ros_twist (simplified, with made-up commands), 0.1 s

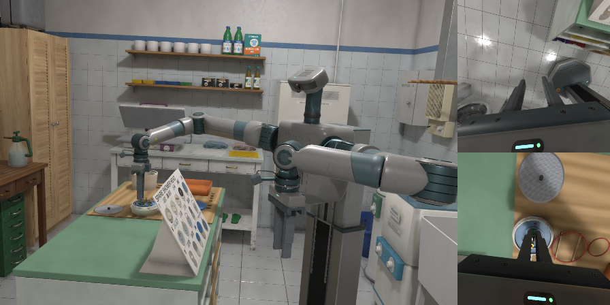R 582 -541 86, 0 0 -100, -53 -85 0, 10. L 437 393 200, 0 0 -100, -17 -99 0, 44. Base. Camera 1033 1199 640, -45 -87 -18, -89 45 5

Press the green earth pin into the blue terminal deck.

right_twist: {linear: {x: 0.003, y: 0.002, z: -0.009}, angular: {x: 0.00, y: 0.00, z: 0.00}}
right_gripper: {position: 0.000}
left_twist: {linear: {x: 0.000, y: 0.000, z: 0.000}, angular: {x: 0.00, y: 0.00, z: 0.00}}
left_gripper: {position: 0.044}
cmd_vel: {linear: {x: 0.000, y: 0.000}, angular: {z: 0.00}}
